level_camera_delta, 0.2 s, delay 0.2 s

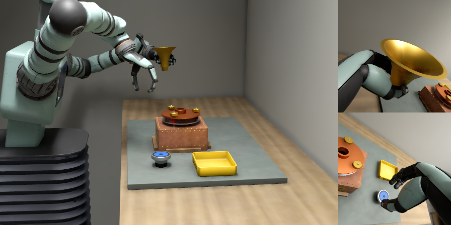R -79 290 1442, 0 100 0, 91 0 -42, 33, tips 12 17 104, 20 62 105, 5 62 105. L -20 286 1945, 8 31 -95, -100 0 -9, 29, tips 13 -18 104, 20 -59 105, 6 -60 105. Base. Camera 1363, 0 25 97, 100 1 0

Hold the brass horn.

R500500500500500500501t500500500i500500500m500500500 L497498526500500500486t502487497i499506499m500506498 B500500500
